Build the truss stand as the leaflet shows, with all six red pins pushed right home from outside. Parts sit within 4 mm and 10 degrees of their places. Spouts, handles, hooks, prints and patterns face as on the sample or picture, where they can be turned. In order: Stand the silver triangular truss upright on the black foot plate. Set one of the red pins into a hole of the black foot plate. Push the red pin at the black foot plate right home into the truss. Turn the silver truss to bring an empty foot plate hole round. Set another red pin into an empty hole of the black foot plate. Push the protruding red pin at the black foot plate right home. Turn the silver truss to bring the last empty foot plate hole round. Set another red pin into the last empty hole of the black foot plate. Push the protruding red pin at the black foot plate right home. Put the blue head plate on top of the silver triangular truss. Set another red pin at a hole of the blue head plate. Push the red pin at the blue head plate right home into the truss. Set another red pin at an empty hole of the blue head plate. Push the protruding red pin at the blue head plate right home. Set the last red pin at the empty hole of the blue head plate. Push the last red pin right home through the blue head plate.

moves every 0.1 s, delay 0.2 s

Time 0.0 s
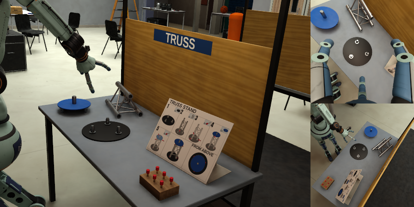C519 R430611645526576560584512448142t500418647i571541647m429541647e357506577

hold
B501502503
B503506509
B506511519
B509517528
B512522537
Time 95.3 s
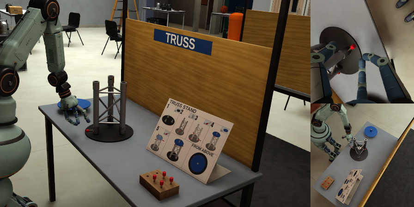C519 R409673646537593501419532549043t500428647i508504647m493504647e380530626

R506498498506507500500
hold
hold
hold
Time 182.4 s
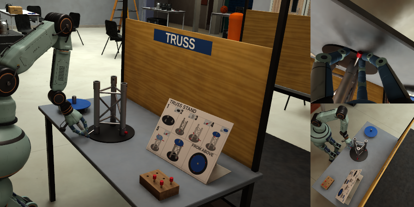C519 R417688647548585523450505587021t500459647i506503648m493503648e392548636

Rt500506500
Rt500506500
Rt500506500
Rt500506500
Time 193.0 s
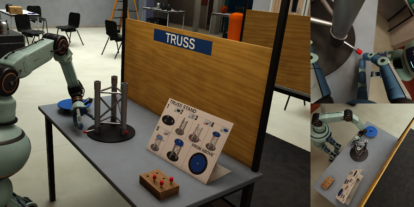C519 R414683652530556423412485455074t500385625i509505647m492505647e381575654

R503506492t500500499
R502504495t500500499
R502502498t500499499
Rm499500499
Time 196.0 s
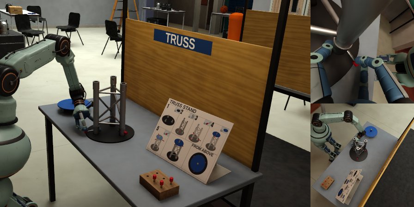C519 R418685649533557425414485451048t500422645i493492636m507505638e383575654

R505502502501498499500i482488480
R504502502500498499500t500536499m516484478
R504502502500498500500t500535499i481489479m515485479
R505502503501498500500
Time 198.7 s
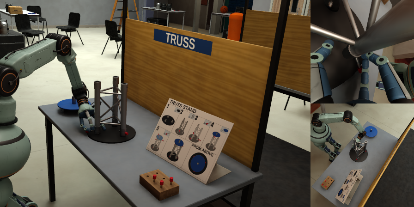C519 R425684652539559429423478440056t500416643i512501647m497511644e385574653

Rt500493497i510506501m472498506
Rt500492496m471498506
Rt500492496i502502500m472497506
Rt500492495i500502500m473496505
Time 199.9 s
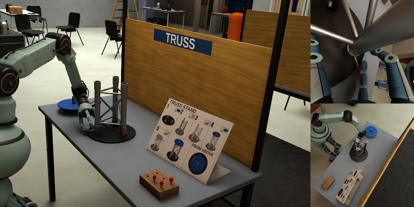C519 R424683653538560429424478440090t500391631i529514651m484510647e384573653

R484481525m498485499
R488485518i501501499m508499500
R493490511i501502498m510507501
R497495506t500501501i502503497m508510500
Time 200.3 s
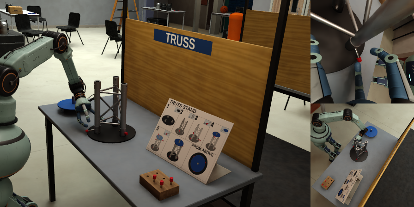C519 R419677662539559429423479439094t500391631i529514651m476497646e379571654

Rt500502501
Rt500502502i501502498
Rt500502501i501501499
Rm500501500
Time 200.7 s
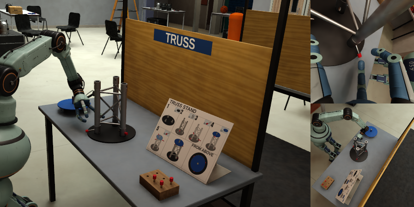C519 R417675664539559429423479440089t500392632i530517648m486506646e378571654

hold
Rt500499499
hold
R500501500
R501503499500502499500
R503506499500504498500
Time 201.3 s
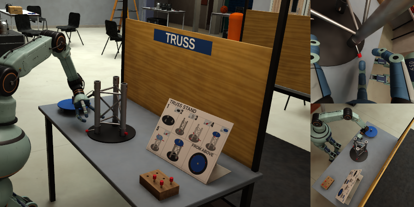C519 R417675664539559429423479440089t500394632i531518647m486508646e378571654

R506511499500506498500
R508515498500509497500
R509516498500510496500
R508516498501509497500
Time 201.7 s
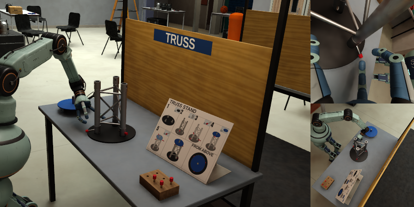C519 R419678663535558427418481445089t500393632i531518647m486508646e381577655

R506513496501506498500
R504509494500504498500
R502505493
R500502493
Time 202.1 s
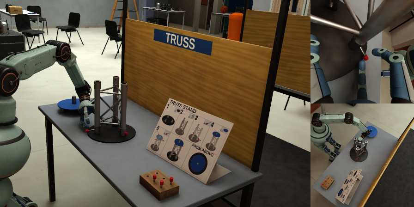C519 R422684662529557423412484455089t500393632i531518647m486508646e384583655

R500500493
R500499493
R499498493
R499498494m501500501
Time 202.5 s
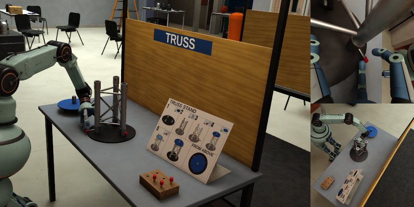C519 R422685659529557423411485456089t500393632i531518647m486508646e385582655

R500499494m501501501
R500499494500501500500
R500499495m500501501
Rm499501501
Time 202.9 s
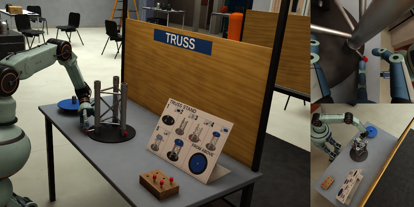C519 R422684656529557423411485456088t500393632i531518647m487507647e385581654

R500500499m498501500
Rm497501500
Rm497500499
Rm499500499
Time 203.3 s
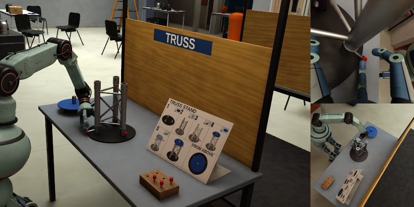C519 R422684655528557422411485457090t500393632i531518647m485509647e385580654

Rm501499499
Rm501500500
R499500500
R498500500
R496500499m501500500
R494500497
R492500495
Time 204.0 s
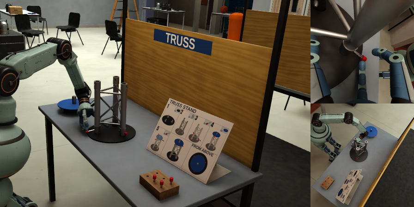C519 R421684655528557422411485457089t500393632i531518647m486508646e385579654

R492501494
R493502494500501499500
R496504495501502497500
R498505495502502496500
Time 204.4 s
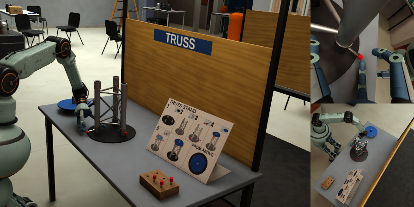C519 R418684653528557422411486457089t500393632i531518647m487508646e384578654

R500505496502501497500
R501503498502501498500
R501502499
hold
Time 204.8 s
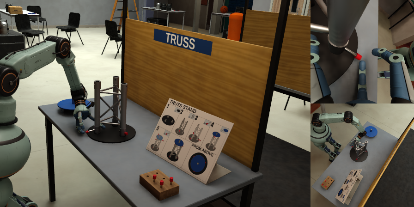C519 R417686651529557423409491459089t500393632i531518647m487508646e384577654

hold
Rt500504504i498499500m502499501
Ri491495502m505497500
Rt500499499
Rt500498498i491495502
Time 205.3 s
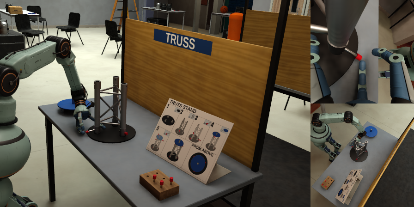C519 R417686651529558423409492459087t500395634i530517647m487508647e384577654

Ri488493499
Rt500498498i487493498
Ri488493497
hold
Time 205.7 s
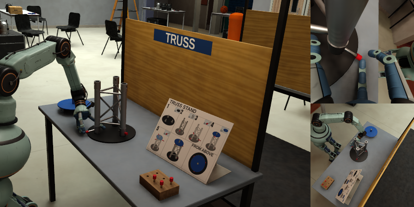C519 R417686651529558423409492459077t500394633i520512649m491505646e384577654

hold
hold
R502500500
R503500501
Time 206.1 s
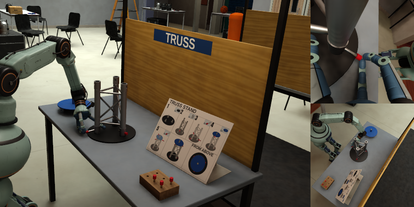C519 R417686651529557423409492459069t500393631i509505647m492505646e384577654

R503500501
R502499501m500498500
R502498501m500496500
R502498501m500494500
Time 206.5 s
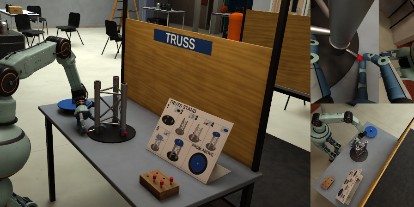C519 R418686651529557423409492459070t500392631i509505646m491507647e384578654

R502497501m502492499
Rm504490497
R501498501m506488494
Rm508486492
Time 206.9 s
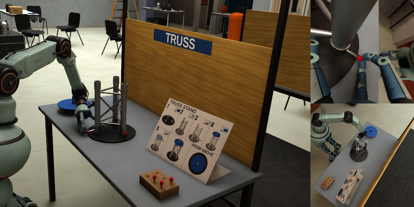C519 R419685651529557423409492459071t500392631i509505646m489507649e384577654

hold
Rm508486491
Rm508486491
hold
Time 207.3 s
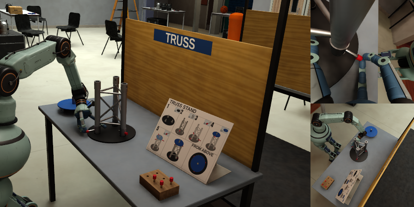C519 R418685651529557423409491459069t500392631i509505646m491506647e384577654

Rm506486493
Rm504489495
Rm503493498
Rm501498501
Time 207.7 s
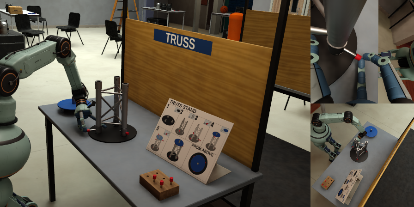C519 R418685651529557423409491459067t500392631i509505646m494500644e384577654

R502500501499499501500t500530515i496498500m497505502
R502501500497497504500m497505502
R501501500497497505500t500527511i496498500
Rt500515504i498499499m501500500
Rt500521504i488490491m513491492
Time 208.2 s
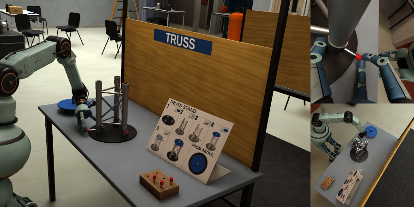C519 R419685652529557423410488458054t500413643i507504647m492504646e384577654

Rt500534505i476483478m526483479
Rt500547503i466477463m535478464
Rt500550503i465477461m536478462
R499501498499499501500t500549502i466480464m535482465
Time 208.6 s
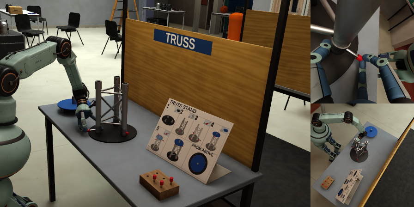C519 R419685652529557423411486457050t500417643i505506646m493505646e385578654

R501501497500498502500t500547501i468483466m533484467
R503500498500497502500m532484467
R504500499499497502500i469482465
R504500499499498502500t500541500i470483466m531484467
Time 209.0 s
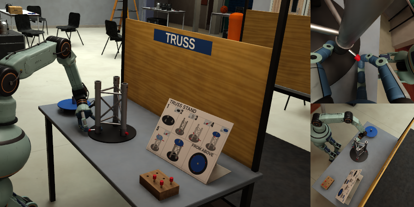C519 R420685652531557424412486454040t500426645i504501644m494500644e384577654

R505500500499498502500t500539500i470482465
R505500501499498503500t500537500m530484468
R505500501499498503500t500535499i470484466m531485468
R506500501499497503500i469484467
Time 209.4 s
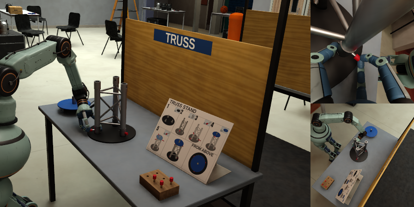C519 R422685652533557425415484450035t500433646i503500643m494499643e385577653

R507500501499497503500t500531499i470484468m532485469
R507500501499498503500t500530498i469484468
R507500502499499502500m533485468
R506501502499499502500
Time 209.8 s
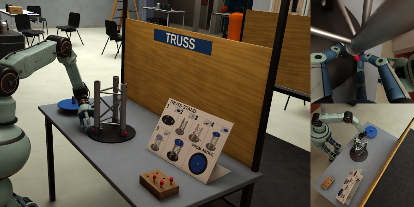C519 R424685653535558426418481446030t500441647i503499643m493499643e385576653

Ri469483468
R503501501m534484468
hold
Ri468483467m535484467
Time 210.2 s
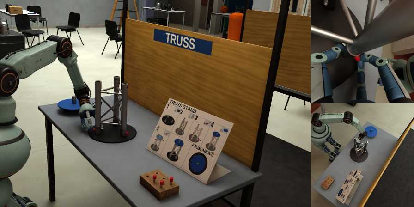C519 R425685653535558426419479445029t500442647i503500643m493500644e386577653

hold
hold
Rt500486499i501502501m499504502
Rt500482498i506504503m498505503
Rt500479496
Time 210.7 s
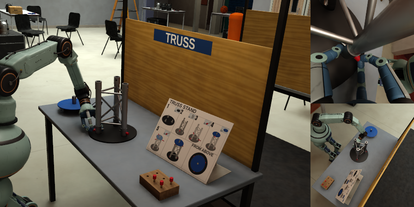C519 R426685653535558426419479445029t500443647i503501643m493500644e386577653

Rt500485497
Rt500494500m500501500
Rt500501502
Rt500505502
